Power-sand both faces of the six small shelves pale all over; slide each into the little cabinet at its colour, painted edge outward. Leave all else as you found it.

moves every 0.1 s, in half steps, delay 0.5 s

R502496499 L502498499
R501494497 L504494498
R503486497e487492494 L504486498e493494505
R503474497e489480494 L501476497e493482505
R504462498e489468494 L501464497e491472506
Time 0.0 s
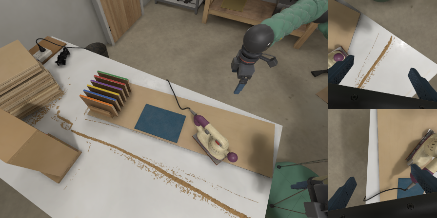C560 R580643369500600500487500401110e683606441 L597635248500600500487500401110e635599129

R504456498e487464494 L504456498e491466506
R502446499e486458493 L504446498e492460507
R501446497e486458493 L502446499e492460507
R501450497e486458493 L501450497e492460507
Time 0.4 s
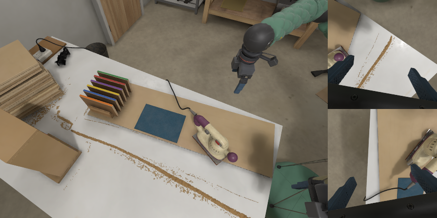C560 R580641369500600500487500401110e683604441 L597633249500600500487500401110e635596129

R501454497e487460494 L501456497e491462506
R502454499e487460494 L504454498e491462506
R502452499e489456494 L502452499e492460507
R504456498e489460494 L502456499e492462507
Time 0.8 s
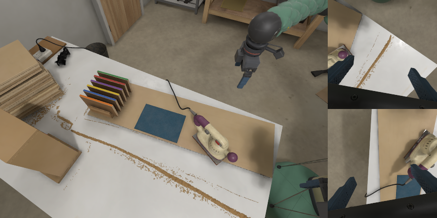C560 R580631369500600500487500401110e683595441 L597623249500600500487500401110e635587130

R503456497e486464493 L504458498e491466506
R501454497e486462493 L504456498e491464506
R502456499e486462493 L501456497e491464506
R504458498e487462494 L501460497e491464506
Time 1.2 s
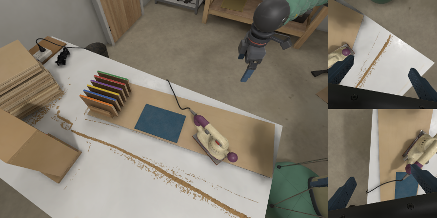C560 R580621369500600500487500401110e683585441 L597613249500600500487500401110e635577130

R503454497e487458494 L503454497e491460506
R503452497e486458493 L504452498e491460506
R502450499e486456493 L504450498e492460507
R502454499e486460493 L504456498e492462507
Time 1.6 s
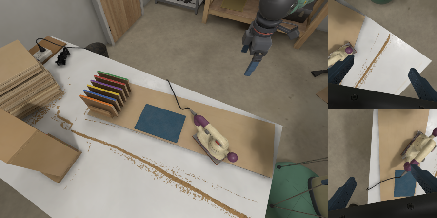C560 R580614369500600500487500401110e683579441 L597606249500600500487500401110e635571130

R503456497e486462493 L501456497e492464507
R503458497e486464493 L501460497e491466506
R502460499e487464494 L502462499e491468506
R502464499e487464494 L504466498e490468506
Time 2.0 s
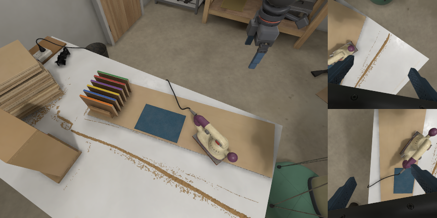C560 R580603369500600500487500401110e683567441 L597595249500600500487500401110e635559130

R503476497e487474494 L504476498e491476506
R503488497e484488493 L503488497e491490506
hold
hold
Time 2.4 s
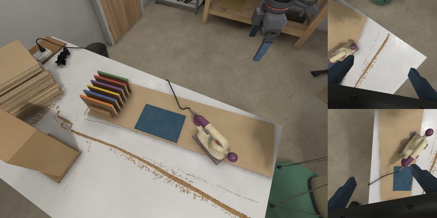C560 R580595369500600500487500401110e683559441 L597587249500600500487500401110e635551130

hold
hold
R498488473481518490500 L459526473501490519500
R489482446461536479500 L412556447502480538500
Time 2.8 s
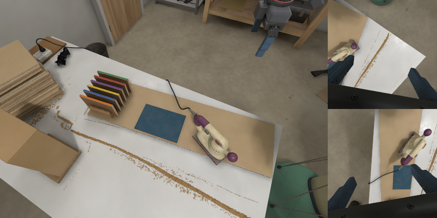C560 R580592369500600500487500401110e683555441 L597584248500600500487500401110e635547129

R477470427449550471500 L387572418502478547500e522550448
R467452425446556468500 L386570404501482549500e531552442
R460434434445560466500 L396564393501488549500e538560435
R457426442444562469500 L412554395502494547500e543564435
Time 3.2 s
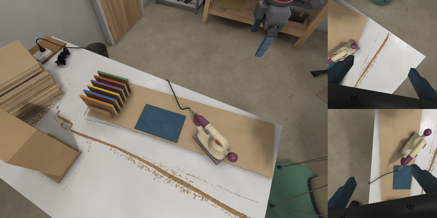C560 R580592369501600499486499401110e683555441 L596584248499600500488500401110e635547129

R461440436440562479500 L442536420501498534500
R470462430438562491500e512546523 L471516456499500520500
R473474440438566497500e529548534 L490502487
R474476457438568497500e539550538
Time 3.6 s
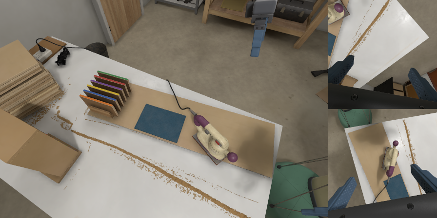C560 R574585355514591460448472419110e677558438 L573600231467594498502499400110e641556118

R475480476441568492500e540548535
R475482491441570487500e543538532
R478490509446566485500e546524529
R483498522451564481500e546502522
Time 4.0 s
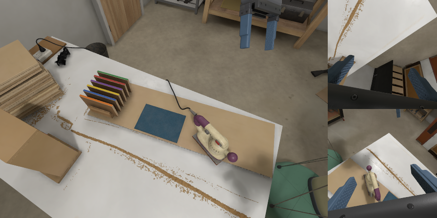C560 R565574339492559420414455475110e679565442 L562607217448585498504500400110e650566107

R490504528458556482500e539478512
R494506528468546485500
R497504519478534489500
R497498510484528493500
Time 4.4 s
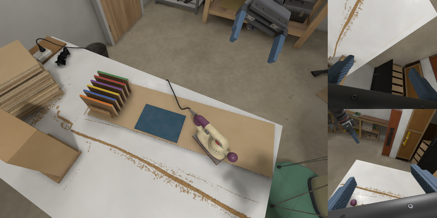C560 R558571337454526415413466537110e691572450 L561607217448585498504500400110e650566107

R498494501490524496500
R498490494493522499500
R499490492496524500500
R500492496495528498500
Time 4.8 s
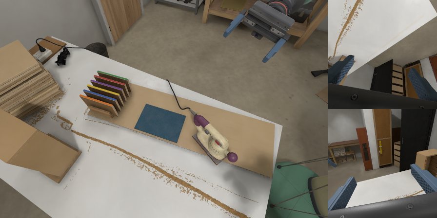C560 R556572342429513430429489570110e700563452 L562607217448585498504500400110e650566107

R506492500495530498500e492394438
R510496503496534495500e490408439
R516502508497538493500e491432450
R523510514496542491500e490452459
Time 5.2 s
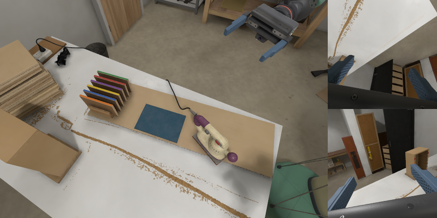C560 R555572342418510443442496582110e703543445 L561607217448585498504500400110e649566107

R539520523499550487500e490460465
R563530533504560483500e490460465
R563528528507552484500e487472473
R544518519504532490500e483492485
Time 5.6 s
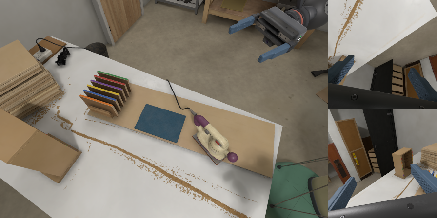C560 R557571343407511464464500593110e705523434 L561607217448585498504500400110e649566107

R521508509502514495500e483502494
hold
hold
hold
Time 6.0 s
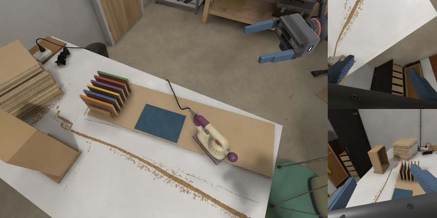C560 R567577349402521501501501600110e706515429 L561607217448585498504500400110e649566107

L504496500
hold
L504496500
R506494500 L507494501
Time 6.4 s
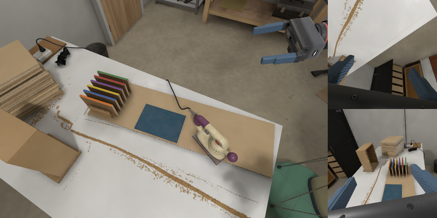C560 R569578350403523507508500600110e706515428 L561607217448585498504500400110e649566107

hold
L504494500
R503496501
L503496501
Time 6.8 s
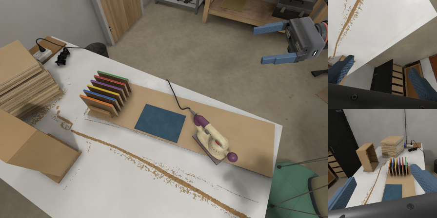C560 R569578350403523507507500600110e706515428 L561607217448585498504500400110e649566107

hold
B500498501
B499495504
B498490508
B497485512
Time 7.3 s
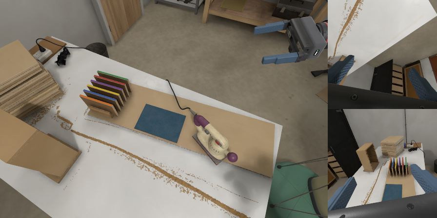C560 R570577350403523507507500600110e706515428 L562606217448585498504500400110e650566106

B496479516
B495475520
B494470524
B494465527
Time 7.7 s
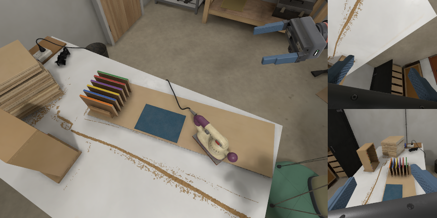C560 R569577349403523506506499600110e705515430 L563607216448585497505500400110e652566107

B493461531
B492457534
B492453537
B492450539
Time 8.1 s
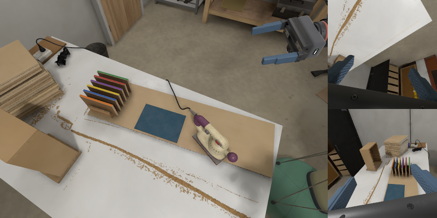C560 R568577349403523501501500600110e700515437 L570606216448585494511500401110e664566112

B491447542
B490442545
B490441546
B490437549
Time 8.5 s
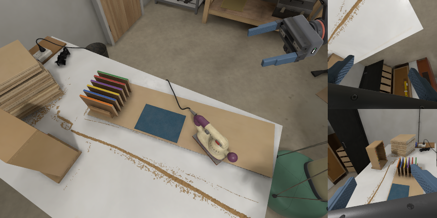C560 R566577347403523491491500600110e688515448 L581606215449585489520500402110e686566121

B489436550
B489436550
B489433553
B489431554
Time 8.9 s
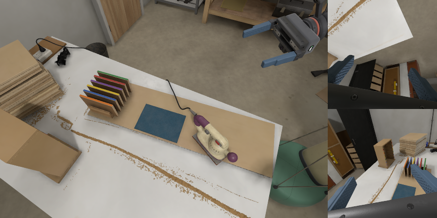C560 R564577345405523479478500598110e672515460 L596606216451585483533500406110e712566136

B489431554
B490433553
B490431554
B489433552
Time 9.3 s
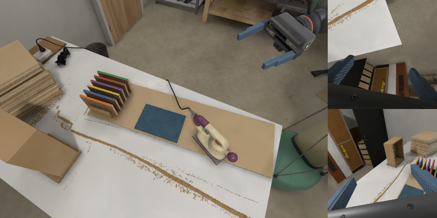C560 R562577342409523464463500593110e651515472 L613606219454585476547500412110e739566158

B489433553
B490434552
B490438548
B490439548
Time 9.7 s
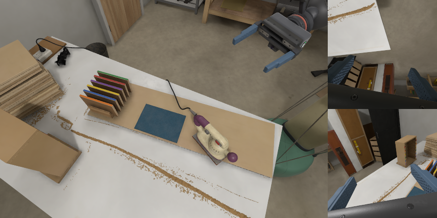C560 R560577339416523451449500586110e627515481 L629606226458585469560500420110e764566185

B490442545
B491444543
B491447542
B492451539
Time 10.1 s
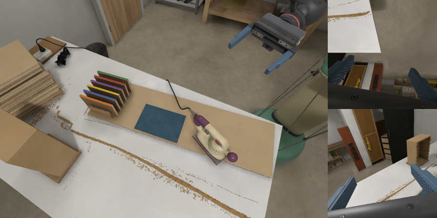C560 R559577335425523438436500577110e603515486 L645606234464585463572500430110e784566215

B492455535
B492459532
B493462530
B494467526
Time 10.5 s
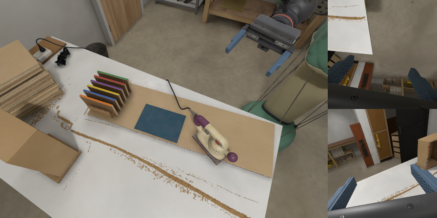C560 R558577332434523429427500568110e582515488 L656606243469585458580500441110e798566243

B495471523
B496475520
B496480516
B497486511
